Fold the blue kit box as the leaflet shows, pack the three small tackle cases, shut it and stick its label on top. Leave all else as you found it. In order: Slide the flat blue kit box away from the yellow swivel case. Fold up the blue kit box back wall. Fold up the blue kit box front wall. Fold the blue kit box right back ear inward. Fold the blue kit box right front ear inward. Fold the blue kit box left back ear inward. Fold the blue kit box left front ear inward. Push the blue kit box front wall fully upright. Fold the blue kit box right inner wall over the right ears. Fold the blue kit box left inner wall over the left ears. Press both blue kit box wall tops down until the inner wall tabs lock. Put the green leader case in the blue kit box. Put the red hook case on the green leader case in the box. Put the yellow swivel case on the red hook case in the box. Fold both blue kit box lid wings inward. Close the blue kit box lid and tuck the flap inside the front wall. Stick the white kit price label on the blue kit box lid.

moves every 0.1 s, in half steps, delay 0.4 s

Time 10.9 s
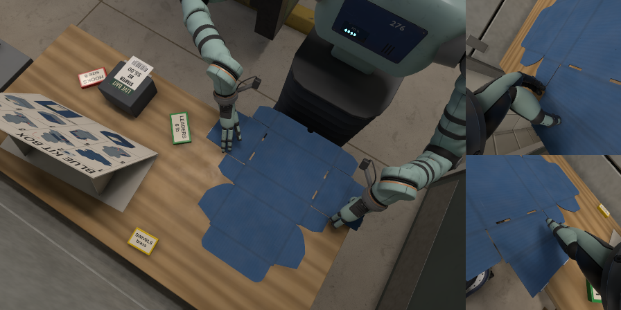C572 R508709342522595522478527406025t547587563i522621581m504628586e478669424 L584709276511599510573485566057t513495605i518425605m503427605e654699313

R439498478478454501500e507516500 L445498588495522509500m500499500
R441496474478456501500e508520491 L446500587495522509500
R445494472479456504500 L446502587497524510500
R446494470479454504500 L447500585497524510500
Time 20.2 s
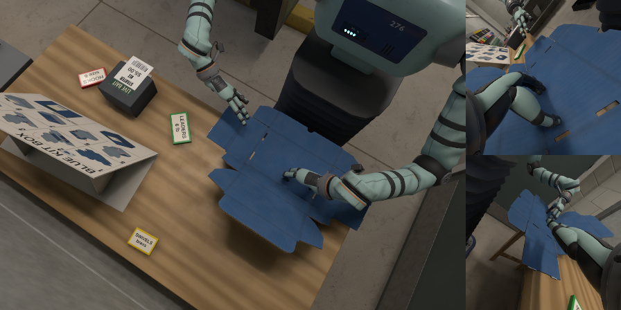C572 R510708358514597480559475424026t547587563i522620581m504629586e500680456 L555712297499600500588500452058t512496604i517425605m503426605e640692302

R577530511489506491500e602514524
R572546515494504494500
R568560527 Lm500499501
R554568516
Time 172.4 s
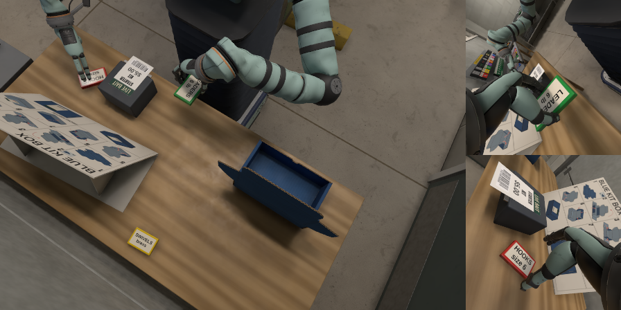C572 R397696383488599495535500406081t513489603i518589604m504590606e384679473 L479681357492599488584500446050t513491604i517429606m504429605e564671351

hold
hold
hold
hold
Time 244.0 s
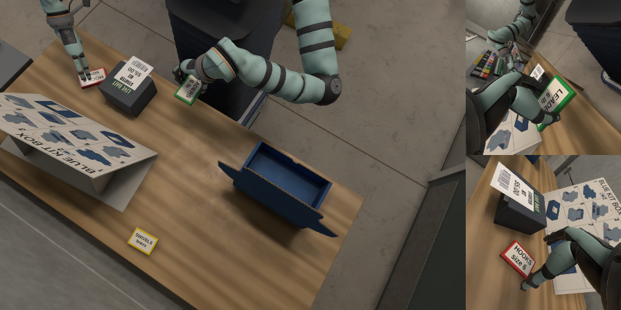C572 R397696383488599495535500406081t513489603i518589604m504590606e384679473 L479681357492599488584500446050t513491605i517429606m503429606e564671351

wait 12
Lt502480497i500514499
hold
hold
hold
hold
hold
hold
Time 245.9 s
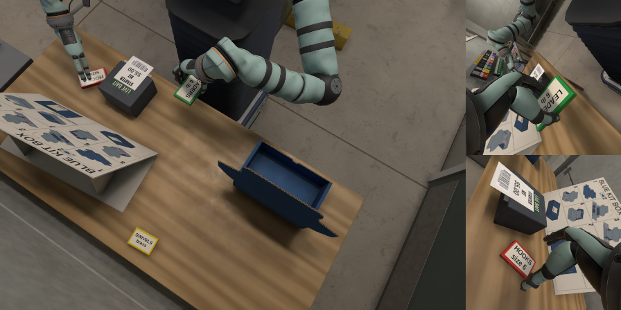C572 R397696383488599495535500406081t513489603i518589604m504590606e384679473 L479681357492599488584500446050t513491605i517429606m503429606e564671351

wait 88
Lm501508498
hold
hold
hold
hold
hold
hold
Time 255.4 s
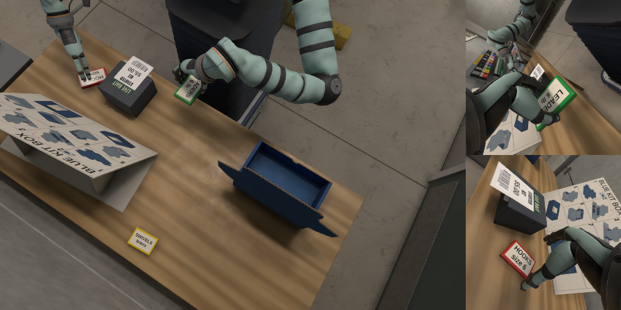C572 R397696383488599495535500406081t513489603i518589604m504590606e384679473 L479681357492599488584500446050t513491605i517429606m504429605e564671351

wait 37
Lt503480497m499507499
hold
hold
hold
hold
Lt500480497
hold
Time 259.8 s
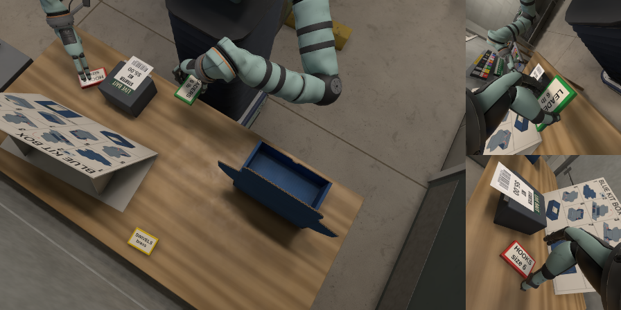C572 R397696383488599495535500406081t513489603i518589604m504590606e384679473 L479681357492599488584500446050t514491605i517429606m503429605e564671351

hold
hold
hold
hold
Lt499480497m501507499
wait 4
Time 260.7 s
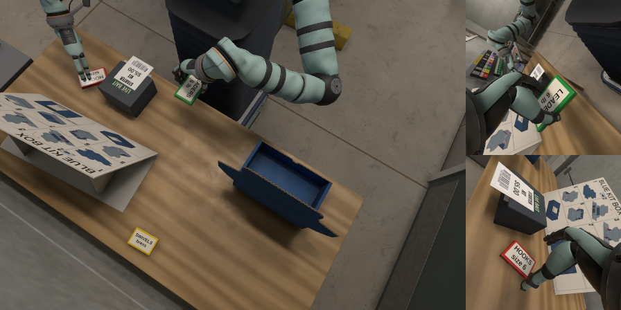C572 R397696383488599495535500406081t513489603i518589604m504590606e384679473 L479681357492599488584500446050t514491605i517429606m503429605e564671351

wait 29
Lt502480497m500507499
hold
hold
hold
hold
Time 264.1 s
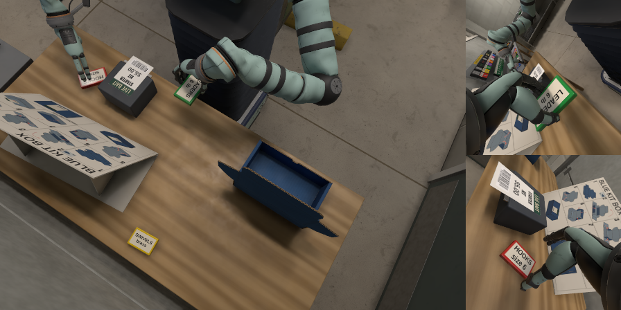C572 R397696383488599495535500406081t513489603i518589604m504590606e384679473 L479681357492599488584500446050t512491605i517429606m503429605e564671351

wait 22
Lt500480496
hold
hold
hold
hold
hold
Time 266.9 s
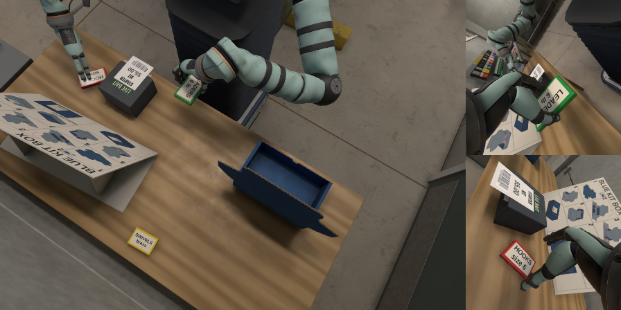C572 R397696383488599495535500406081t513489603i518589604m504590606e384679473 L479681357492599488584500446050t513491604i517429606m503429605e564671351

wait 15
Lt502480497
hold
hold
hold
hold
hold
hold
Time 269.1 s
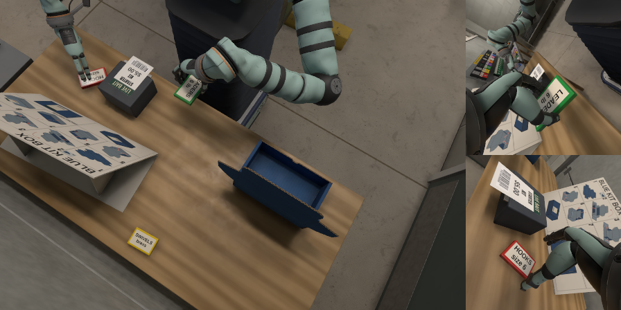C572 R397696383488599495535500406081t513489603i518589604m504590606e384679473 L479681357492599488584500446050t513491604i517429606m503429605e564671351

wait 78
Lt500480498i500513498
hold
hold
hold
hold
hold
hold
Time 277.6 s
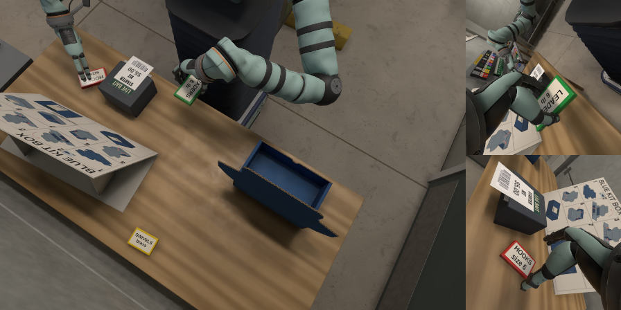C572 R397696383488599495535500406081t513489603i518589604m504590606e384679473 L479681357492599488584500446050t512492604i518430605m503429605e564671351

Lt502479497
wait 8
Lt503479497
hold
hold
hold
hold
hold
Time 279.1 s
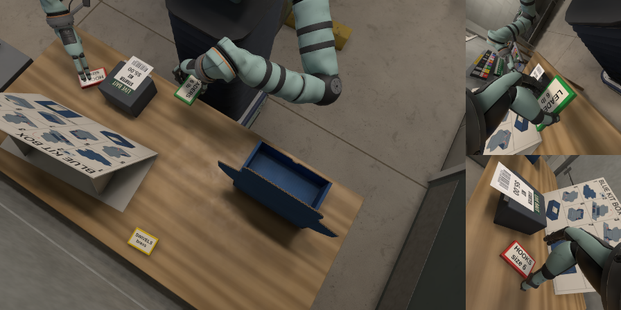C572 R397696383488599495535500406081t513489603i518589604m504590606e384679473 L479681357492599488584500446050t513492605i518430605m503429605e564671351

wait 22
Lt500480497
hold
hold
hold
hold
hold
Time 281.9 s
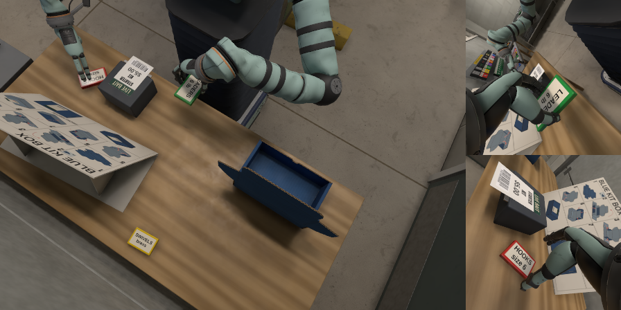C572 R397696383488599495535500406081t513489603i518589604m504590606e384679473 L479681357492599488584500446050t513492605i518430605m503429605e564671351

hold
hold
hold
hold
hold
hold
hold
hold
hold
hold
Lt502479497
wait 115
Lt503480497i499513499m501507499
hold
hold
hold
hold
hold
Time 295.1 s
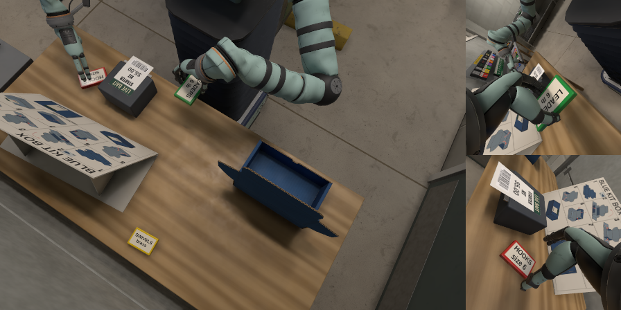C572 R397696383488599495535500406081t513489603i518589604m504590606e384679473 L479681357492599488584500446050t514491605i517429605m504429605e564671351

hold
Lt500480497
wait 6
Lt499480497
hold
hold
hold
hold
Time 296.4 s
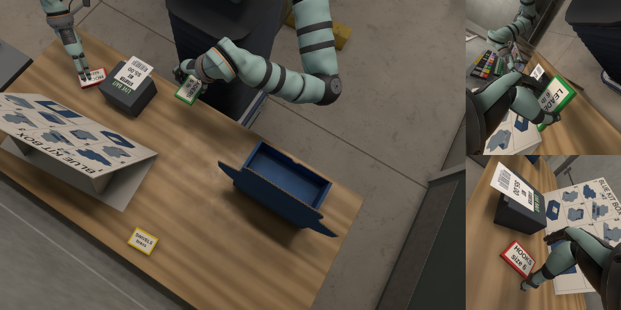C572 R397696383488599495535500406081t513489603i518589604m504590606e384679473 L479681357492599488584500446050t514491605i517429605m504429605e564671351

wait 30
Lt502480497i500514499m499507499
hold
hold
hold
hold
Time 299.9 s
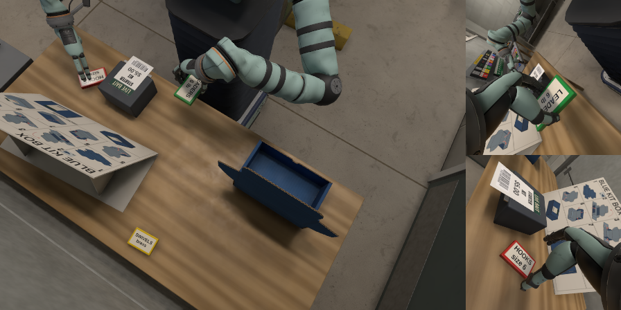C572 R397696383488599495535500406081t513489603i518589604m504590606e384679473 L479681357492599488584500446050t513491604i517429605m504429605e564671351

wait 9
Lt500480497
hold
hold
hold
hold
hold
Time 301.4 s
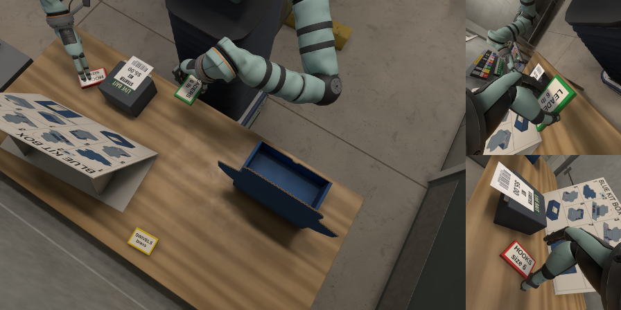C572 R397696383488599495535500406081t513489603i518589604m504590606e384679473 L479681357492599488584500446050t513491604i517429605m503429605e564671351

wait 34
Lt499480497m501507499
hold
hold
hold
hold
hold
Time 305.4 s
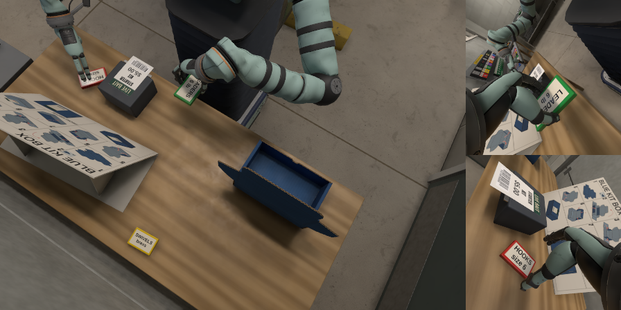C572 R397696383488599495535500406081t513489603i518589604m504590606e384679473 L479681357492599488584500446050t512491604i517429605m503429605e564671351

Lt502480497
hold
hold
hold
hold
Lt503480497
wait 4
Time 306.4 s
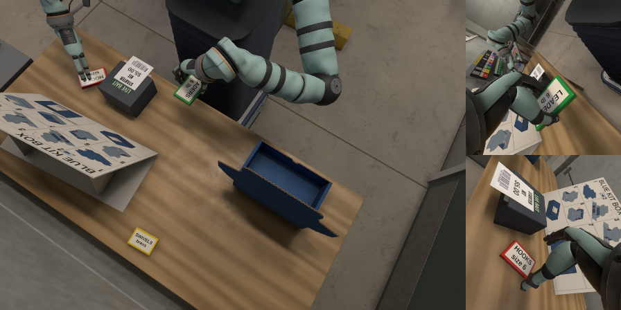C572 R397696383488599495535500406081t513489603i518589604m504590606e384679473 L479681357492599488584500446050t511491604i518429605m504428605e564671351

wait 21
Lt503480497
hold
hold
hold
hold
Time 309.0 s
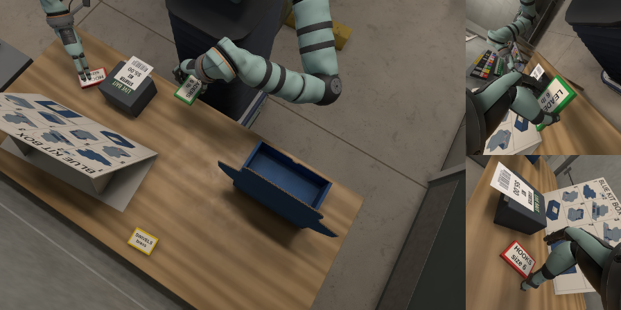C572 R397696383488599495535500406081t513489603i518589604m504590606e384679473 L479681357492599488584500446050t513491604i518429605m504429605e564671351

hold
hold
hold
hold
hold
Lt500480497
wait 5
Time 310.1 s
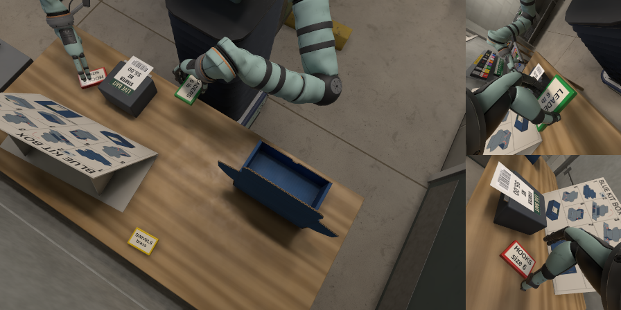C572 R397696383488599495535500406081t513489603i518589604m504590606e384679473 L479681357492599488584500446050t514491605i518429605m504429605e564671351

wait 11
Lt499480497
hold
hold
hold
hold
hold
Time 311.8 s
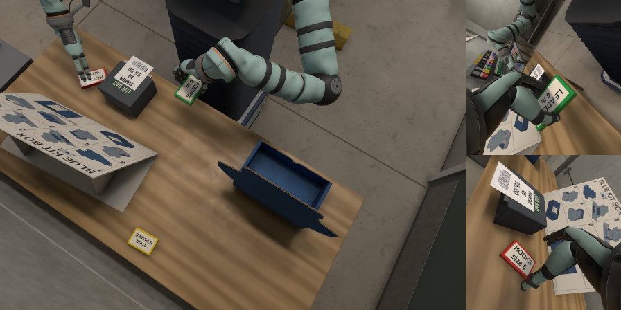C572 R397696383488599495535500406081t513489603i518589604m504590606e384679473 L479681357492599488584500446050t512491604i518429605m504429605e564671351

hold
hold
hold
Lt502480497
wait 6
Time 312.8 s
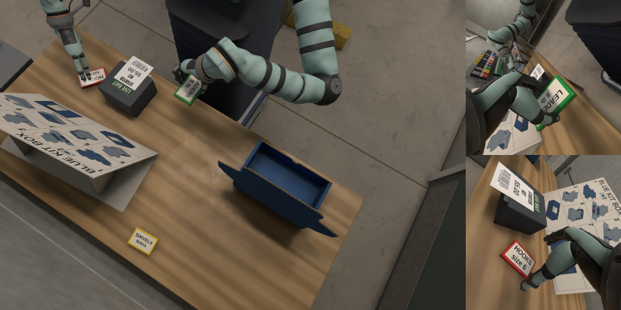C572 R397696383488599495535500406081t513489603i518589604m504590606e384679473 L479681357492599488584500446050t512491604i518429605m504429605e564671351

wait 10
Lt503480497
hold
hold
hold
hold
hold
hold
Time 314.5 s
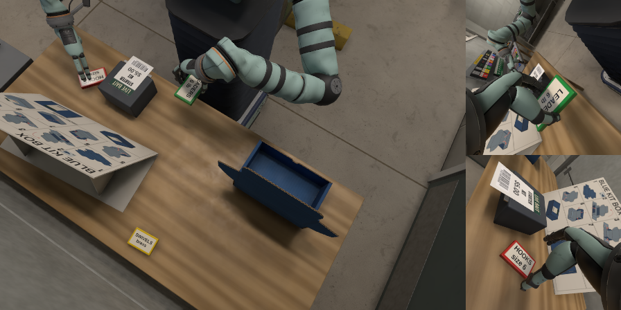C572 R397696383488599495535500406081t513489603i518589604m504590606e384679473 L479681357492599488584500446050t514491604i518429605m504429605e564671351

hold
hold
hold
Lt500480497
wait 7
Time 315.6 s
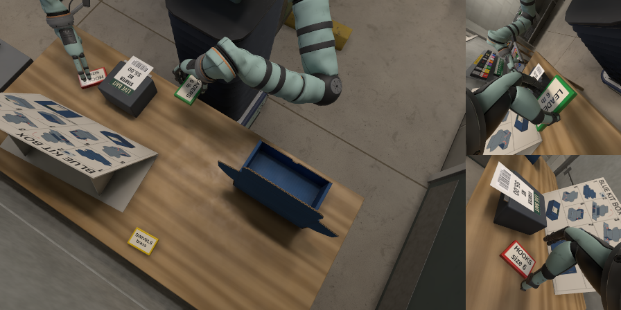C572 R397696383488599495535500406081t513489603i518589604m504590606e384679473 L479681357492599488584500446050t513491604i518429605m504429605e564671351

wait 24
Lt499480497i500513499
hold
hold
hold
hold
hold
Lt502480497m499508499
hold
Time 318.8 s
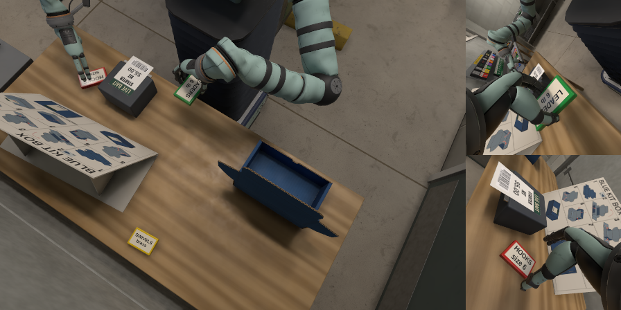C572 R397696383488599495535500406081t513489603i518589604m504590606e384679473 L479681357492599488584500446050t512491604i518429605m504429605e564671351

hold
hold
hold
hold
hold
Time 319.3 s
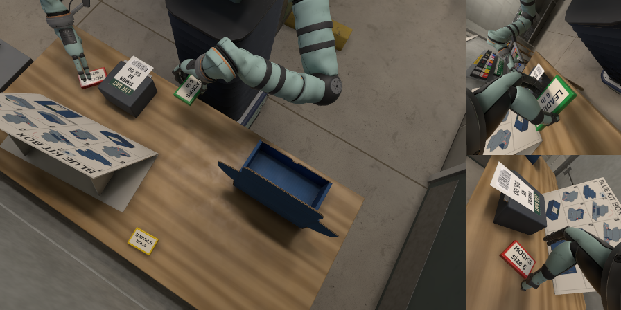C572 R397696383488599495535500406081t513489603i518589604m504590606e384679473 L479681357492599488584500446050t512491604i518429605m503429605e564671351

hold
hold
hold
hold
Lt503480497
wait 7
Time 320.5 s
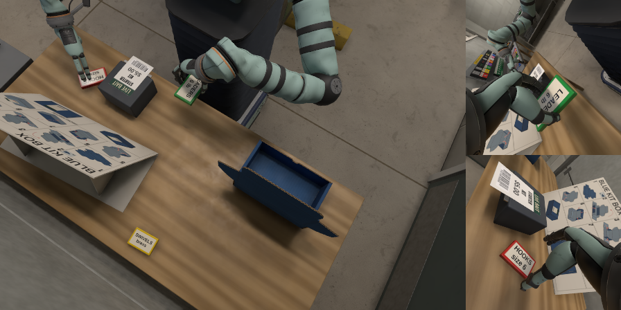C572 R397696383488599495535500406081t513489603i518589604m504590606e384679473 L479681357492599488584500446050t514491604i518429605m503429605e564671351

hold
hold
hold
Lt500480497m501507499
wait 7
